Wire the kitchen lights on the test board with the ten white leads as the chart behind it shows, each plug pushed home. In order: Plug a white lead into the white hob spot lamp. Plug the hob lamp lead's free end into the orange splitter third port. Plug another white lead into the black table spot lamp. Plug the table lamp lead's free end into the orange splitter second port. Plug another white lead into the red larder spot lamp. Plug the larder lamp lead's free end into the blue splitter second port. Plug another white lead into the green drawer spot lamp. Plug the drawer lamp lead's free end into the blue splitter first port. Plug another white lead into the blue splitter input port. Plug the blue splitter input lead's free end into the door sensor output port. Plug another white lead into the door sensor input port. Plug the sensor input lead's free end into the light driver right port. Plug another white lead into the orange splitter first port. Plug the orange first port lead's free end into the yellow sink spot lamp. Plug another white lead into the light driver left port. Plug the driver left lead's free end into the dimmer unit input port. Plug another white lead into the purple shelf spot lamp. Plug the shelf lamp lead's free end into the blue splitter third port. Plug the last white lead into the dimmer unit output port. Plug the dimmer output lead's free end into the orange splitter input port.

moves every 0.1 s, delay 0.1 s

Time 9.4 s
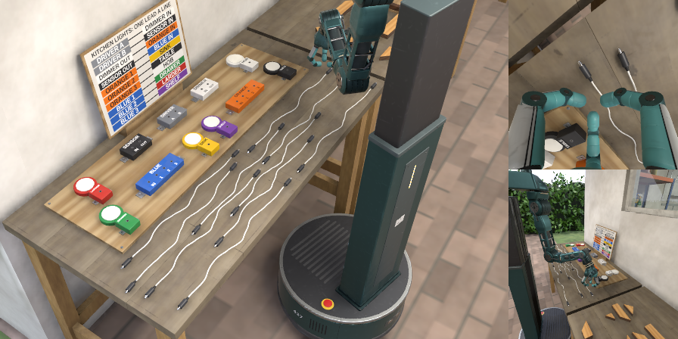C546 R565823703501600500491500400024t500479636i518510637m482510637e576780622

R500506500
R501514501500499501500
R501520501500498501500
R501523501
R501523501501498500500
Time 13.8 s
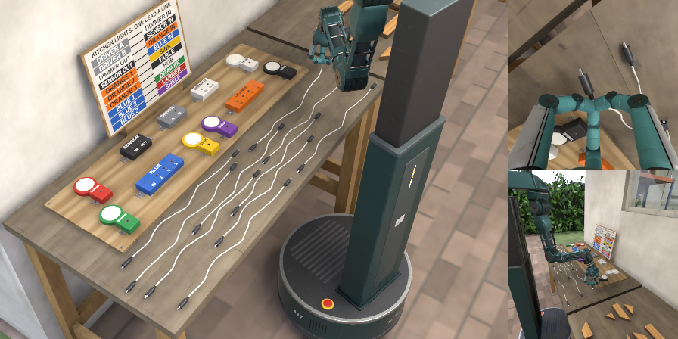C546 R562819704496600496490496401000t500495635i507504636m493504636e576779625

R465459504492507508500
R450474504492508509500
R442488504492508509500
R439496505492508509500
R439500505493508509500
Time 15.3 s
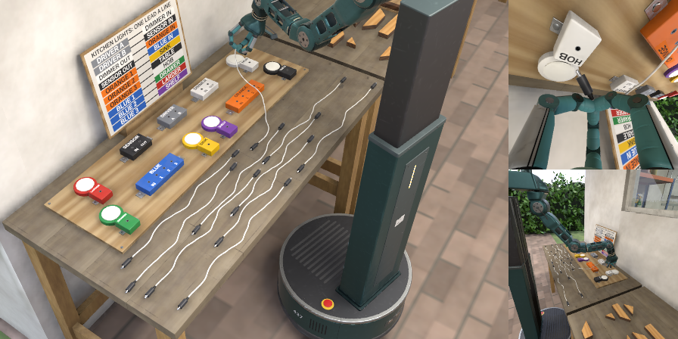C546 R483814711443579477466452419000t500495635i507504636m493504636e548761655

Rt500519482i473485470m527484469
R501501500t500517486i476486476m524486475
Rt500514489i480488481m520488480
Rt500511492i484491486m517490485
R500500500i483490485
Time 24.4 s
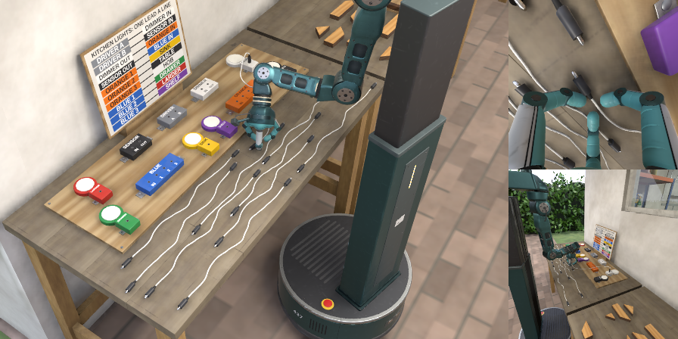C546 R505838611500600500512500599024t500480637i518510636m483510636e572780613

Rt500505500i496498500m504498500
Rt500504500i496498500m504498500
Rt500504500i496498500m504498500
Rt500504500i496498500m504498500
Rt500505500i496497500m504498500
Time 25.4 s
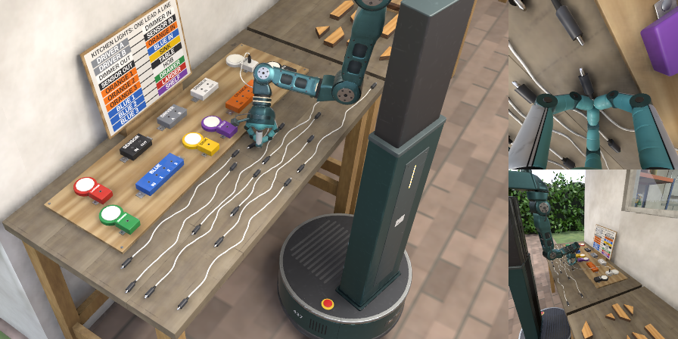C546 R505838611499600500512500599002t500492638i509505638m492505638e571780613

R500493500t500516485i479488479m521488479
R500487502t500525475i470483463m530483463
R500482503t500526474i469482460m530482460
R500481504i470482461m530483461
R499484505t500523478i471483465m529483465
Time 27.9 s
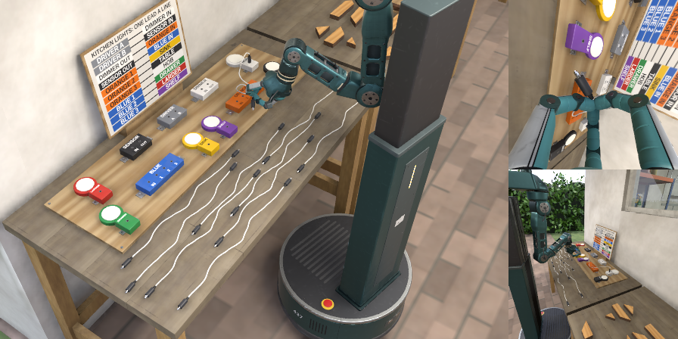C546 R498804635431561538455422544000t500495637i508505638m493504637e589780609

R492501520525480493500t500512489i481489483m518489484
R492500521524480491500t500514487i479488480m520488481
R492500523523480489500t500517485i476486476m523487477
R491499527522479487500t500519482i474485471m526485473
R489499530520478485500t500521479i471483467m528484468
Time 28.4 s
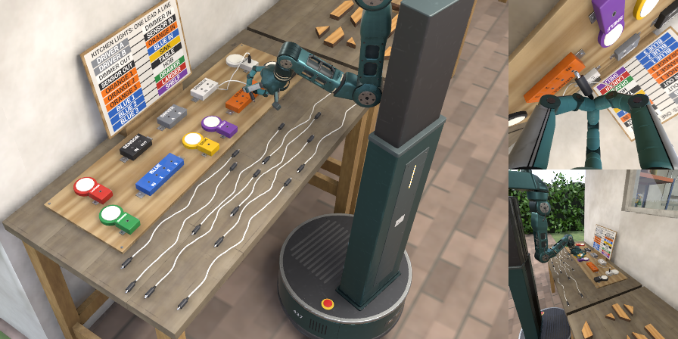C546 R494804645426556537437422492000t500496637i508505638m493504637e586780610

R488500533516478484500t500523476i469482462m530483464
R487500535512479484500t500524474i468482459m531482461
R487504538506478484500
R488508540500477484500
R494516536495476487500
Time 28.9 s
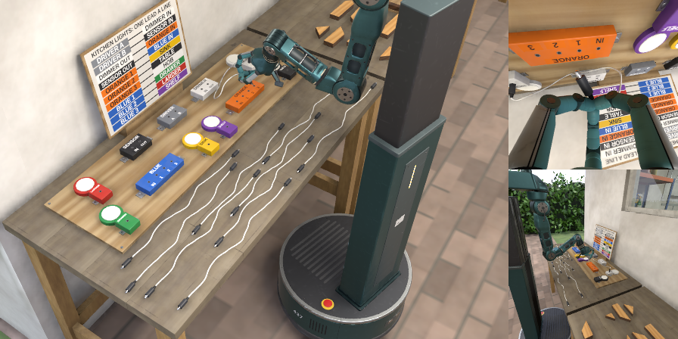C546 R487805663431569522432449446000t500496637i508505638m493504637e571780615

R499523528493475491500
R503522518494479496500
R503515509497486500500
R502508502500492501500t500523475i469482460m530482462
R501503500t500521479i471483467m528484468
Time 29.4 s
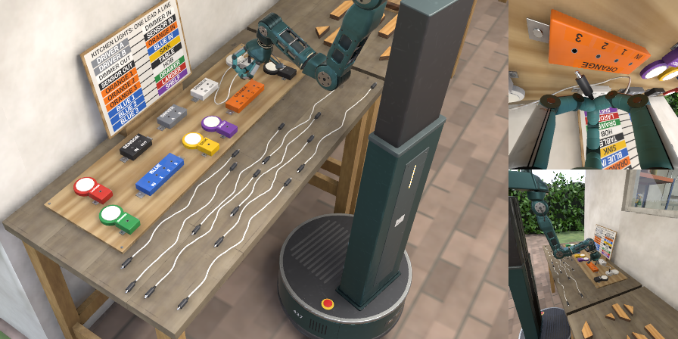C546 R486815676438578490451452427000t500496637i508505638m493504637e561777627

Rt500518483i474485473m525486474
Rt500515487i478487479m521488480
Rt500512489i481489483m518490484
R504501499499501504500
R509502497498501508500
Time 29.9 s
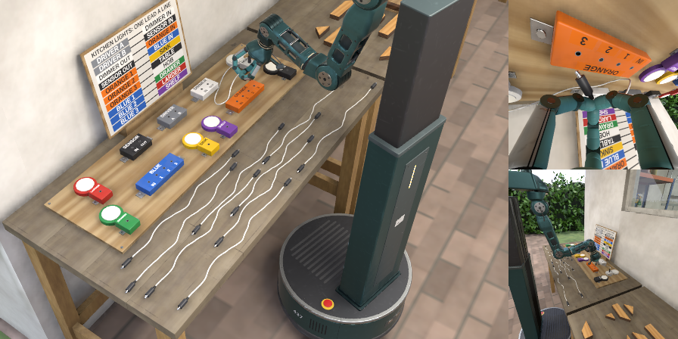C546 R487816676438578489453452426000t500496637i508505638m493504637e562777627

R511503496498500511500
R511504497498500511500
R506505499498501508500
R498505500
R494505501
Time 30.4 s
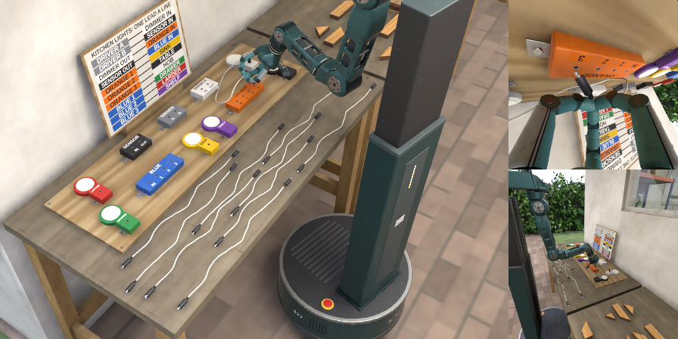C546 R491818675426566486462442428000t500496637i508505638m493504637e570779621

R493504502
R496504500501500498500
R500502499501500496500
R503501500501500492500
R503500501502499488500
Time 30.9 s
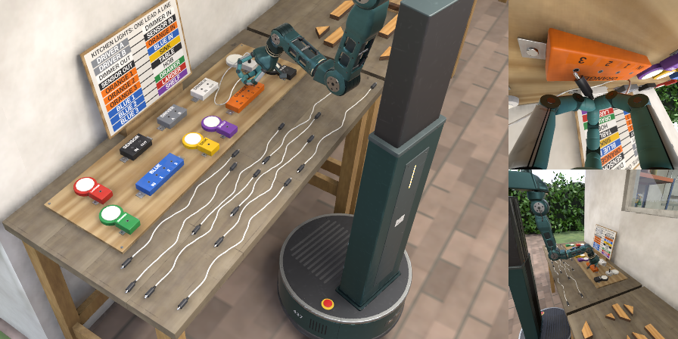C546 R489820675428568487460444428000t500496637i508505638m493504637e568779622

R502500501503499485500
R503500501503500483500
R504499501503500483500
R504499502503500482500
R505499502503500482500
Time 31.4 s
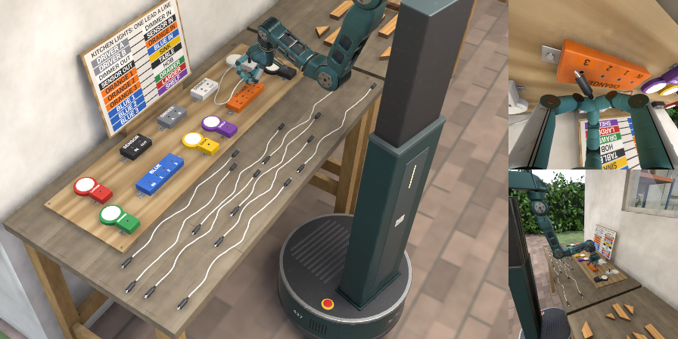C546 R491820676449586490447460425000t500496637i508505638m493504637e561777626

R505500502503500482500
R505501502504500481500
R505501502504500481500
R506502501503500481500
R506503501503500482500
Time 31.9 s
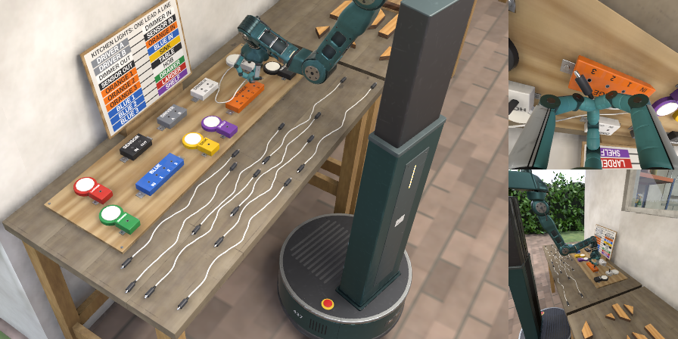C546 R495821677482598497437486424000t500496637i508505638m493504637e549773630

R505503501502499488500
R503503500501500495500
R502503500
R501504500500500500500
R500508500
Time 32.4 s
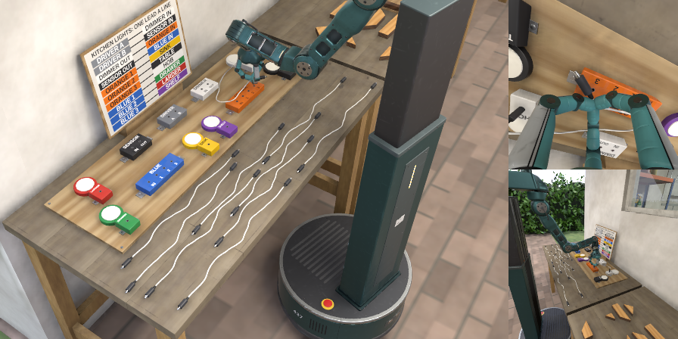C546 R498822677500600500436500423000t500496637i508505638m493504637e544770631

R500513500
R500511500
hold
hold
R500493500
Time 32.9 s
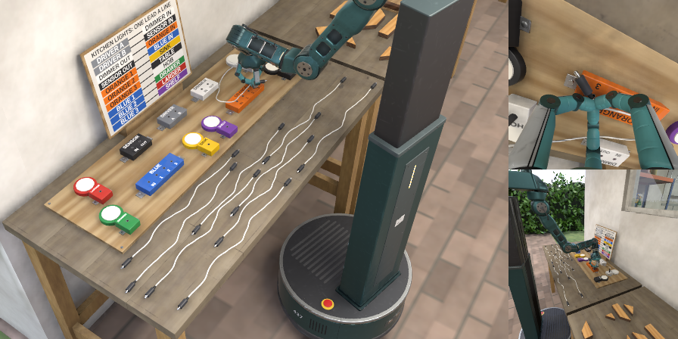C546 R498827677500600500436500423000t500496637i508505638m493504637e544770631

R500487500
R500484500
R500484500
R500484500
R500484500
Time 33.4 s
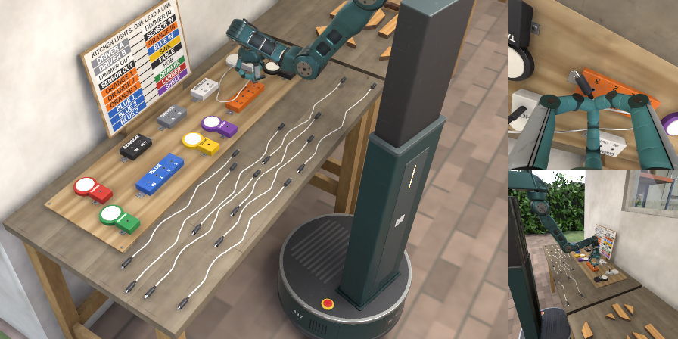C546 R498821677500600500436500423000t500496637i508505638m493504637e544770631

R500484500
R500485500
R500491500
R500497500
hold
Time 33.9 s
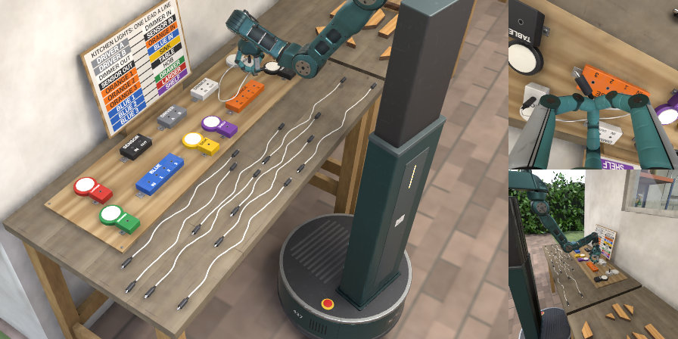C546 R498813677500600500436500423000t500496637i508505638m493504637e543770632

hold
R497500500498501507500
R495500500496502515500
R495501500495503518500
R495501500495503518500
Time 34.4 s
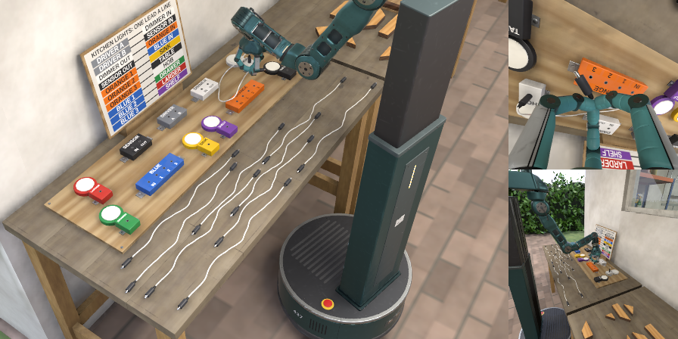C546 R496813677482598495435485425000t500496637i508505638m493504637e547772632

R494500500496503517500
R494500499496503517500
R494501499495503517500
R494501500495503518500
R494501500496503518500
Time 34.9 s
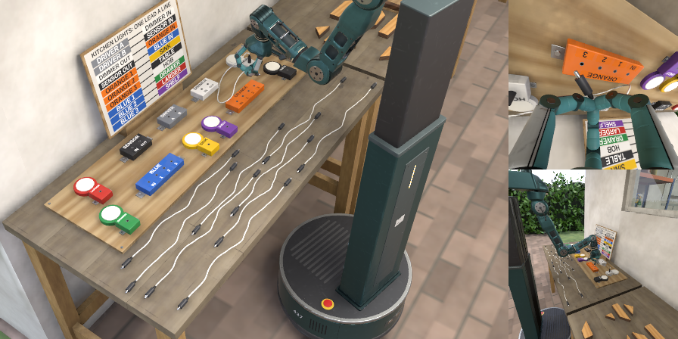C546 R492813677454588489440461431000t500496637i508505638m493504637e555775631

R494501499496503518500
R494501499495503517500
R494502500496503516500
R496505500498502510500
R499507499t500514488i479488481m520489482
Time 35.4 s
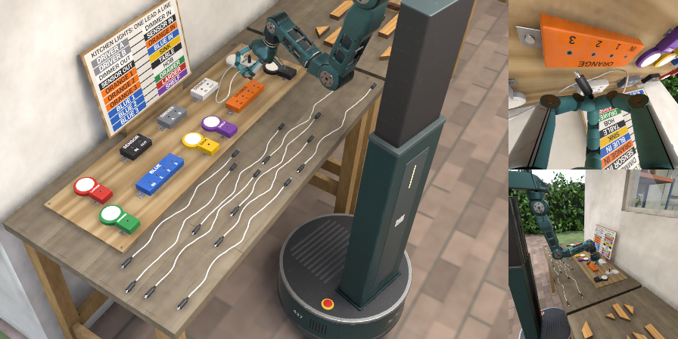C546 R488813677429569487452438437000t500496637i508505638m493504637e564778627

R500505500t500513489i481489483m518489484
R500502500500500500500
hold
hold
Rt500513488i480488482m519489483
R501500500t500514487i479488480m520488482
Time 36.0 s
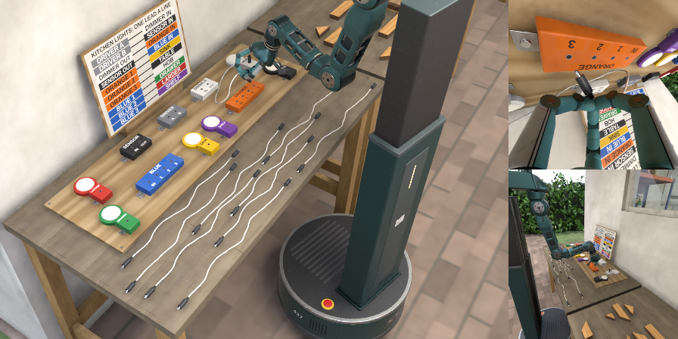C546 R487815676428568486453438438000t500495638i508505639m493504638e565778626

R504502501m521488481
R507505501t500515486i478487479m521488480
R508506501500501499500i477487478
R507506501t500516485i477487477m522487478
R502505501i476486476
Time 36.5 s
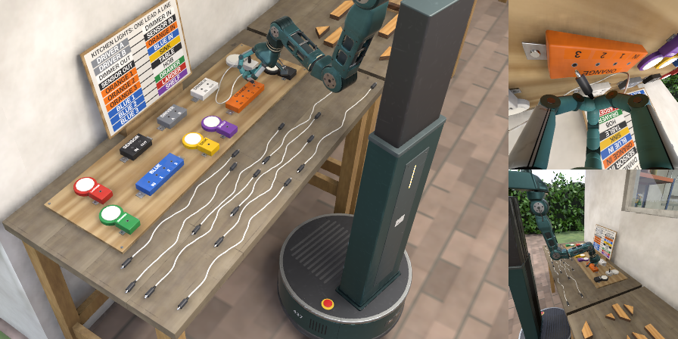C546 R490817677428569487452438438000t500496638i508505639m493504637e566778625

R496505501t500517484m523487477
R494504501i475486475m524486476
R495504501t500517483i475485474m524486475
R498503500500500498500t500518483i474485473
R501502499501500495500t500518482i474485472m525486474
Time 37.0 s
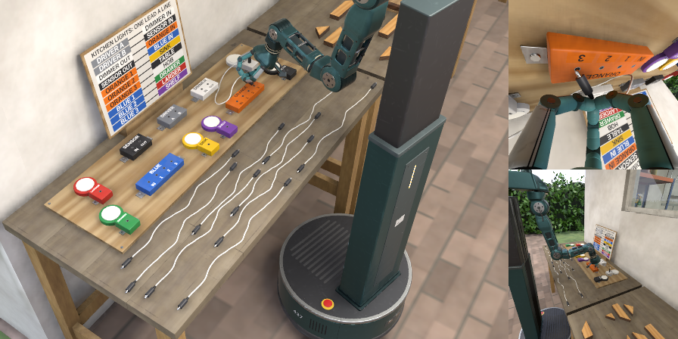C546 R489819678429569487451438438000t500496638i508505638m493504637e566778626

R503500499502500491500t500519482i473485471m525485473
R503499500502500487500t500519481m526485472
R503499500502499485500i472484469m526485471
R504500500503499483500t500520480m527485470
R505500501503500483500i472484468
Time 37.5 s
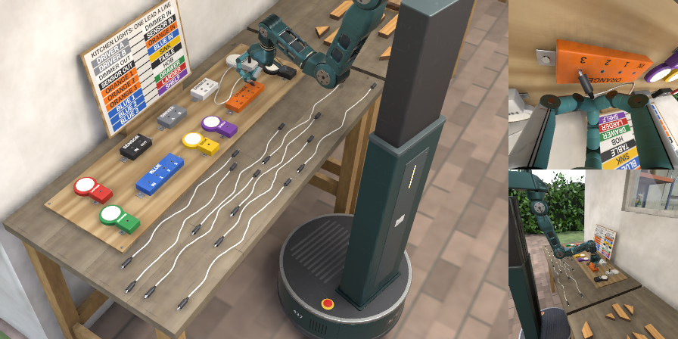C546 R490820677445583490440452436000t500496637i508505638m493504637e561777628

R506501501503500483500t500522477i470483463m529483465
R506501500503500482500t500524474i468482459m531482461
R508503500503500481500
R508504500503500481500
R508505500503500481500
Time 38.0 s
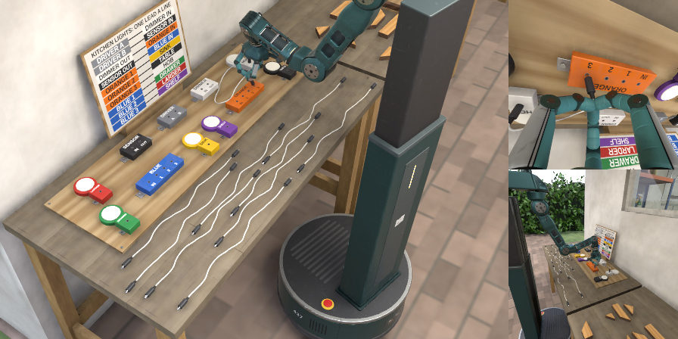C546 R494819678474597496429478434000t500496637i508505638m493504637e550773632

R508507500503500482500
R508508500502500484500
R506508499501500489500
R504509499i469482460
R504511499
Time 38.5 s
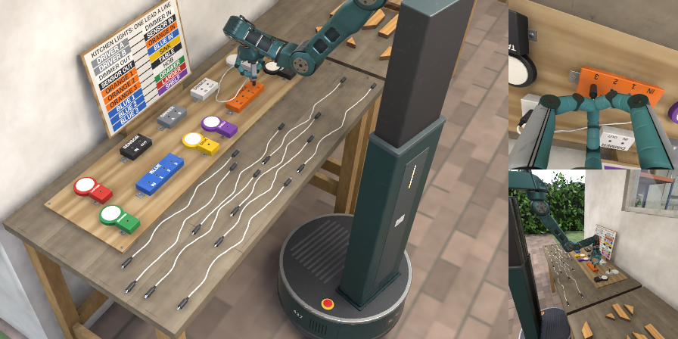C546 R497820678500600501425501433000t500496637i508504638m493504637e541768633

R503513499t500524475m530482462
R502518499
R501522499i469482461
R502519499m530482463
Rt500523477i469482463m530482464
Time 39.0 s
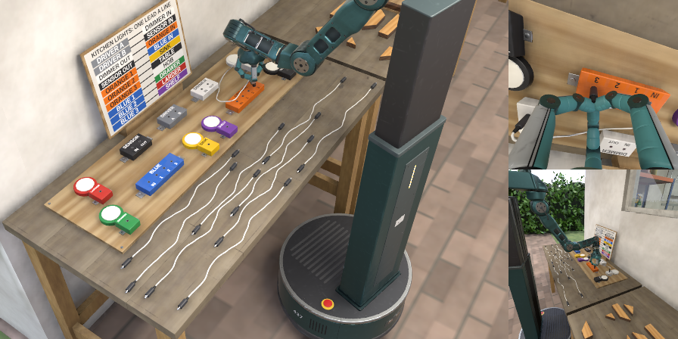C546 R497823678500600501425501433000t500496635i507504636m493504635e541768633

hold
hold
R501507500t500520480i472484468m528484469
R500500500t500507491i485491485m515491486
R500499500t500490499i503502497m496502498
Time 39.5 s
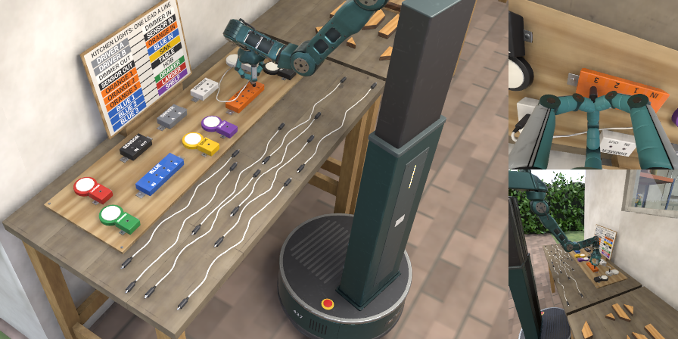C546 R497822678500600500425501433000t500496636i507504636m493504636e541768633

Rt500484501i510506500m489506501
Rt500483502i511506501m488507502
R501500500500499501500i511506503m489506503
R501491501503496504500t500497501i505503502m496502501
R503483501506494509500t500501500i501500500
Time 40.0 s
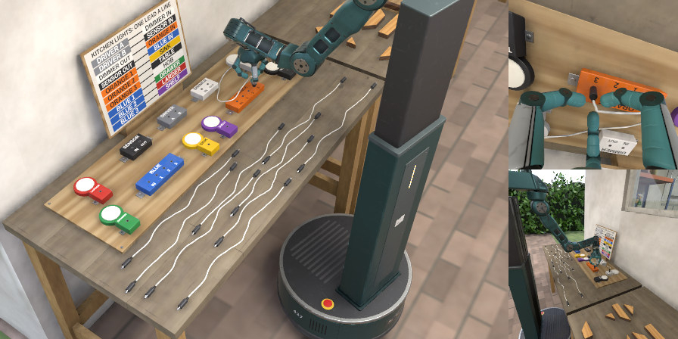C546 R498821678499600501426500432027t500478637i519511636m481511637e541769633

R514481500511500516500i498499500m501499500
R525483500513509523500
R531489501510521526500
R532495502506529526500
R530499502501533525500
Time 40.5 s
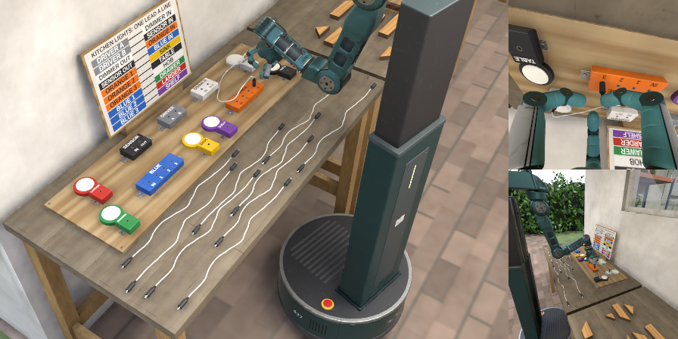C546 R507813679467591523418484445024t500479637i518510637m482510637e561778623

R527501502498534525500
R525501502496534524500
R524501501494535523500
R522501501492535522500
R520501502491535522500
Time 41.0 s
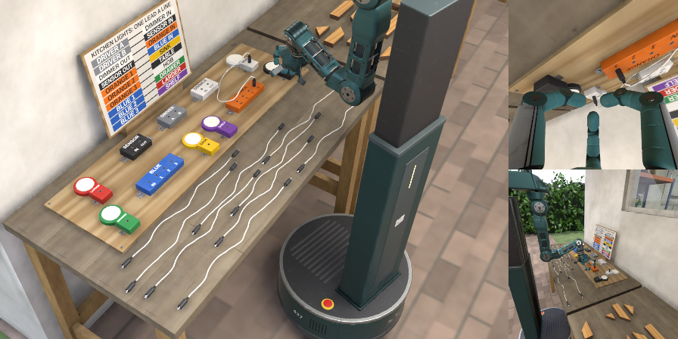C546 R522812681451573548421440510024t500479637i518510637m482510637e580780610

R519501502490535521500
R518501502488535520500
R518500502487535520500
R518500502487535520500
R518500501486535519500
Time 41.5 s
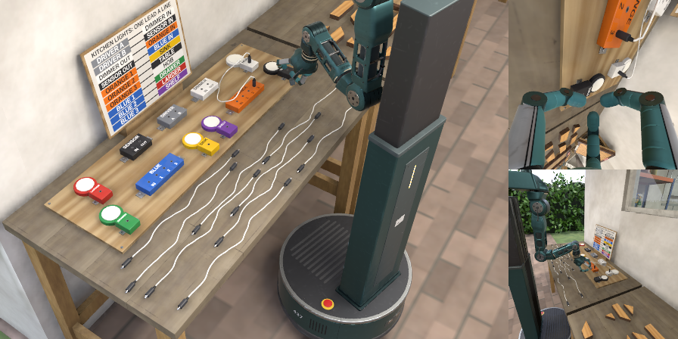C546 R532813682460568562467426559024t500479637i518510637m482510637e583780605

R518500502486535519500
R519500502485535518500
R519499503484535518500
R520499503484535517500
R521499504483534516500
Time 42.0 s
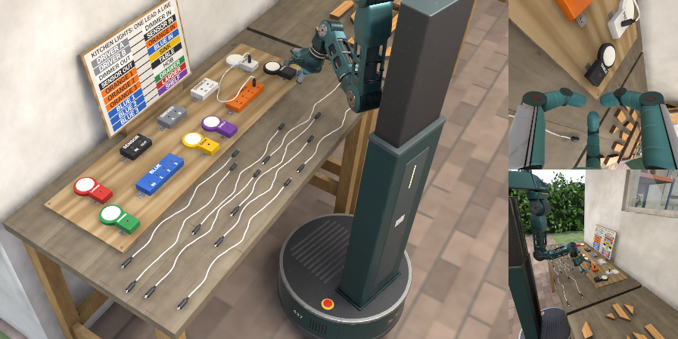C546 R542812683477575563538448576024t500479637i518510637m482510637e583780601

R523499504481534515500
R526500504480535514500
R528500504479535512500
R529500505479535510500
R531502505480536509500
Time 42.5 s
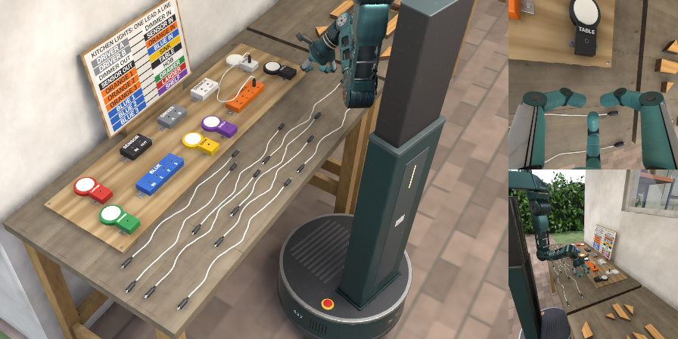C546 R558813685492592539592492538024t500479637i518510637m482510637e579780607

R533505505481537507500
R533510505482537505500
R531514505483537503500
R526518504484536501500
R520519503486533501500
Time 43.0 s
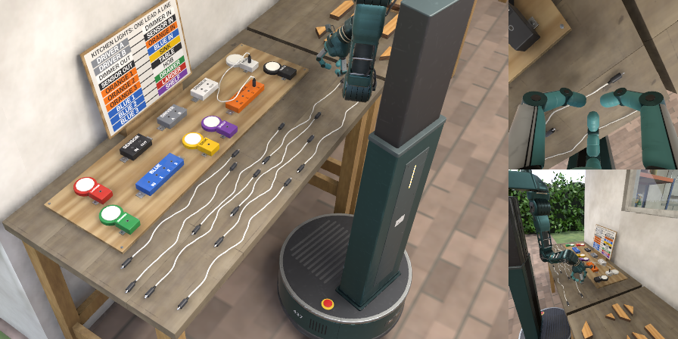C546 R574818687499599511597504477024t500479637i518510637m482510637e579780614

R513516502491525500500
R508510501496516499500
R503504500499508499500
R501501499501502500500
R500500500
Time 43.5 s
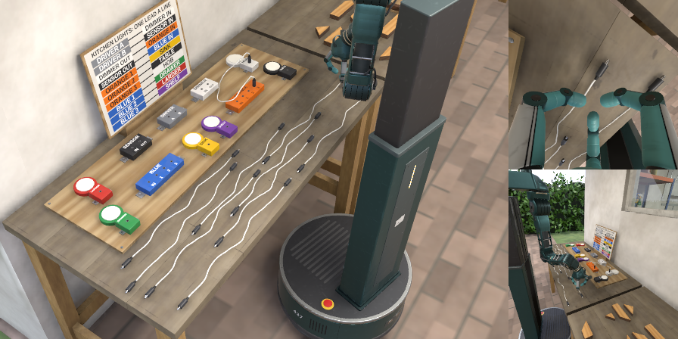C546 R579824687500600499584499445024t500479637i518510637m482510637e580780615

hold
hold
hold
R500506501
R500513502
R500520503
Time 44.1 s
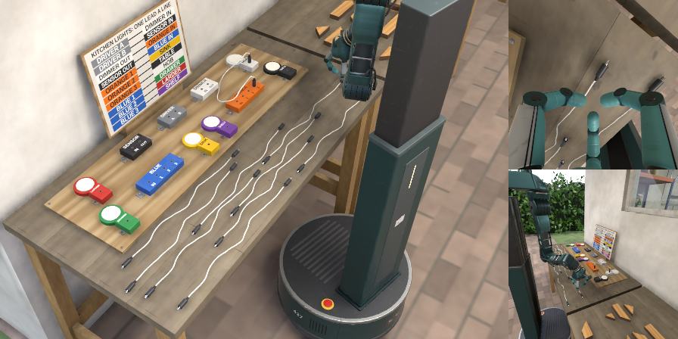C546 R579825687500600500584500446024t500479637i518510637m482510637e580780615

R501523503
R501523503
R501520502
R500514501
R500508500
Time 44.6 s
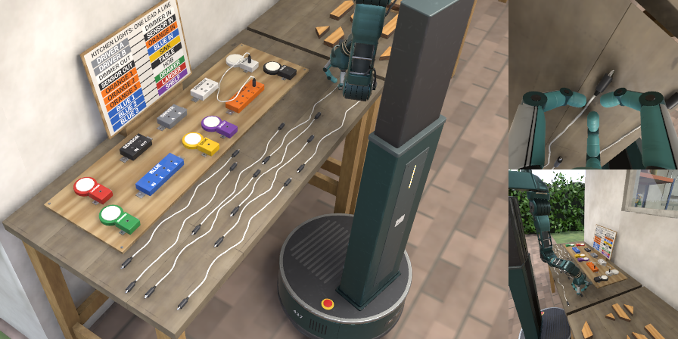C546 R580836689500600500584500446024t500479637i518510637m482510637e580780615

hold
R500501500
hold
hold
R500500500t500504500i496498500m504498500
